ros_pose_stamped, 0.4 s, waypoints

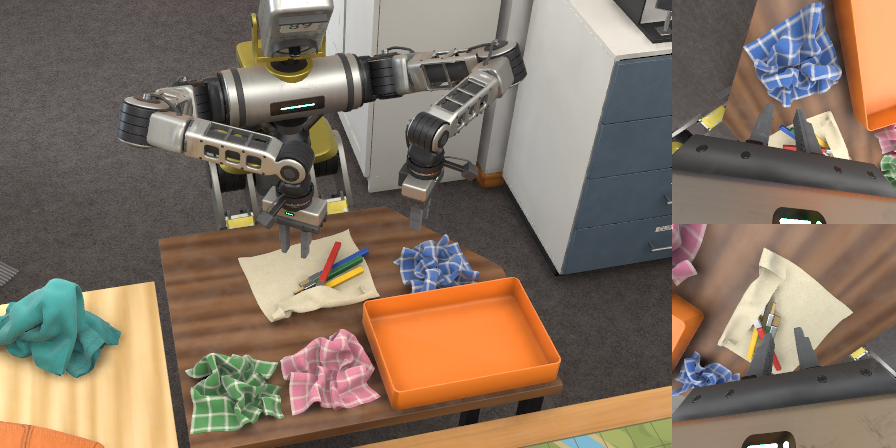R 444 -90 902, 0 0 -100, -61 -80 0, 29. L 445 159 923, 0 0 -100, 76 -65 0, 29. Base. Camera 1727 -407 2164, -71 22 -67, 28 96 2
right_pose: {position: {x: 0.4442, y: -0.0898, z: 0.9023}, orientation: {x: -0.947, y: 0.320, z: -0.001, w: 0.000}}
right_gripper: {position: 0.0290}
left_pose: {position: {x: 0.4448, y: 0.1591, z: 0.9228}, orientation: {x: -0.907, y: -0.421, z: 0.000, w: 0.001}}
left_gripper: {position: 0.0287}
base: {forward: 0.0000, left: 0.0000, turn_left: 0.000}

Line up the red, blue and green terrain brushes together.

right_pose: {position: {x: 0.4407, y: -0.0333, z: 0.8588}, orientation: {x: -0.958, y: 0.285, z: 0.002, w: 0.002}}
left_pose: {position: {x: 0.4447, y: 0.1590, z: 0.9225}, orientation: {x: -0.907, y: -0.421, z: 0.000, w: 0.001}}
base: {forward: -0.0002, left: 0.0000, turn_left: 0.000}
